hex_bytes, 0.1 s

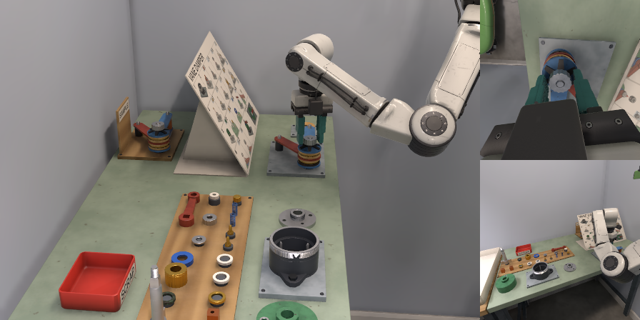R 177 651 1477, 0 100 0, -99 0 -14, 41. Base. Camera 1603, 0 44 90, 100 0 0

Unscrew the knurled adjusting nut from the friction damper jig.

7FF8027F98008008587D3800800800
